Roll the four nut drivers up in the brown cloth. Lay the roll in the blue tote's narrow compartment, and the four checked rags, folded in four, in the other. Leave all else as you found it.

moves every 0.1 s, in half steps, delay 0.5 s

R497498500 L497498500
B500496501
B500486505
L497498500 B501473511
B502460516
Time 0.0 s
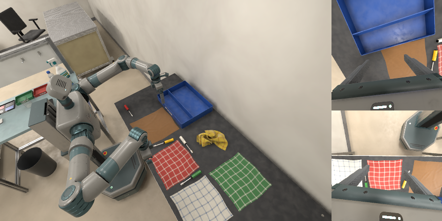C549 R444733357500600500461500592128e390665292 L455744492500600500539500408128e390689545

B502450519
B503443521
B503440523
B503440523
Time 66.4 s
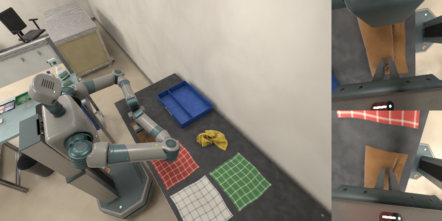C549 R426780425500600500414500449013e476706357 L412780455500600500414500449013e371710528

R527500513 L525500514
R525502514 L525500514
R525502514 L524500513
R524500513 L525502514
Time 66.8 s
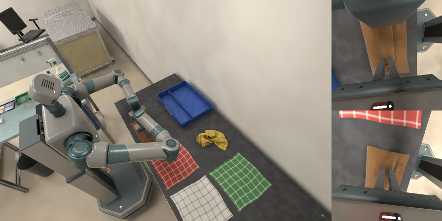C549 R428780426500600500414500449013e477706357 L415780456500600500414500449013e371709529

R524502513 L525500514
R524500513 L525500514
R525500514 L525500514
R525498514 L525500514
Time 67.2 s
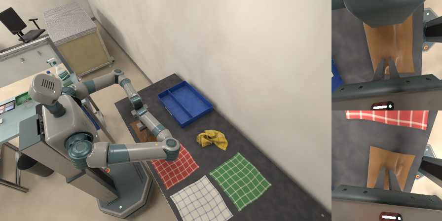C549 R433780429500600500414500449013e477705357 L419780459500600500414500449013e371708529

R524500513 L524502516
R524500513 L522500514
R525502514 L524502516500500500497
R527504516 L525504514500500500493
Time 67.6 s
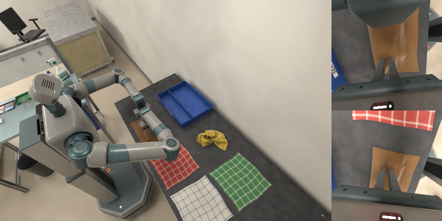C549 R437780431500600500414500449013e477704357 L423780461500600500414500449013e372707528

R527506516 L527504516500500500505
R525504514 L525500514501500499510
R522504512 L524502513
R515502507 L515502507
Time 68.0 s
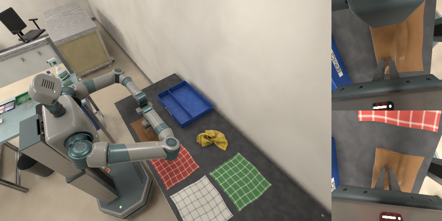C549 R441780434500600500414500449013e477703358 L427779464500600500414500449013e373706528

hold
L501502501
hold
hold
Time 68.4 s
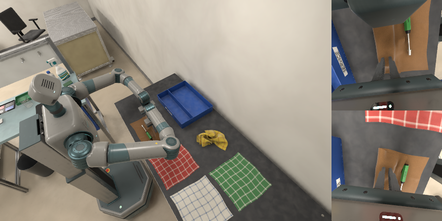C549 R446780437500600500414500449013e477702359 L432780467500600500414500449013e374706528

hold
hold
R503504500 L501500501
R508502503 L507500504
R513502504 L513500507
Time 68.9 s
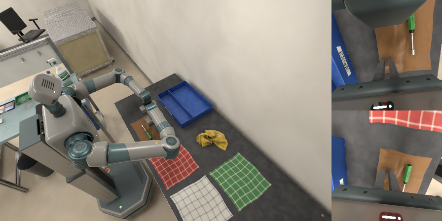C549 R447780438500600500414500449013e477702359 L434780468500600500414500449013e374706528

R515502507 L515500507
R515502507 L515500507
R517502509 L513502507
R513502507 L513500507
L508500506500500500497
L503500503500500500509
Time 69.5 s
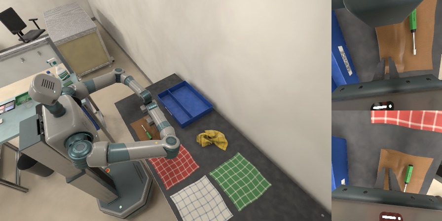C549 R449780438500600500414500449013e477702359 L436780469500600500414500449013e375705527

L500500500500500500490
hold
L490506498499500504513
L500500500
